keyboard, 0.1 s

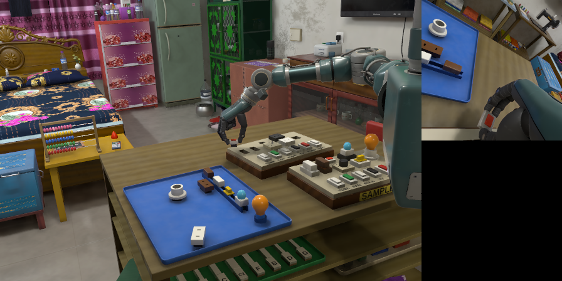R 51 437 1245, -1 100 0, -100 -1 -5, 25, tips 15 26 124, 24 66 125, 6 65 126, -10 42 56, -22 42 51. Base. Camera 528, -2 33 94, 100 6 0

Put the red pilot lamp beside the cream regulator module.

> d19 w15 q4 x15
